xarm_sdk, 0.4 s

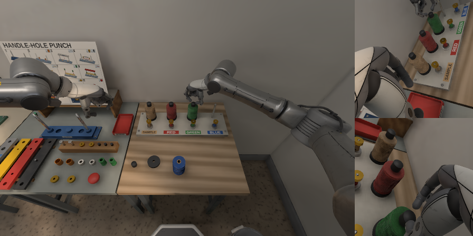R 705 -84 133, 1 0 -100, 58 81 1, 12, tips 16 31 122, 18 69 123, 7 49 67, -11 47 60. L 549 301 222, 0 0 -100, -71 71 0, 24, tips 15 -23 122, 17 -79 124, 7 -47 80, -11 -43 71. Base. Head 0 48. Camera 135 1 649, 67 0 -75, 0 -100 0
right.set_servo_cartesian([704.7, -84.0, 133.4, 179.5, 0.5, 144.2])
right.set_gripper_position(99)
right.move_thumb(16.5, 31.0, 121.8)
right.move_index(18.2, 69.5, 123.1)
right.move_middle(6.7, 49.1, 67.5)
right.move_ring(-10.7, 46.9, 60.4)
left.set_servo_cartesian([549.0, 300.8, 222.4, -179.9, -0.2, -135.0])
left.set_gripper_position(193)
left.move_thumb(15.2, -23.0, 121.9)
left.move_index(16.8, -78.6, 123.6)
left.move_middle(7.1, -46.9, 80.0)
left.move_ring(-10.7, -43.1, 71.4)
base.move(0.0, 0.0, 0.0)
head.move(-0.1, 48.0)

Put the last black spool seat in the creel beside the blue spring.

right.set_servo_cartesian([671.7, -59.7, 150.3, 179.8, -1.5, 144.2])
right.set_gripper_position(180)
right.move_thumb(14.9, 22.3, 122.3)
right.move_index(16.5, 78.9, 124.0)
right.move_middle(6.8, 46.8, 79.2)
right.move_ring(-10.7, 44.9, 69.0)
left.set_servo_cartesian([548.6, 300.9, 222.4, -179.9, -0.2, -135.0])
left.set_gripper_position(195)
left.move_thumb(15.1, -22.5, 121.7)
left.move_index(16.8, -78.9, 123.6)
left.move_middle(7.1, -46.9, 80.1)
left.move_ring(-10.7, -43.1, 71.5)
base.move(0.0, -0.1, 0.0)
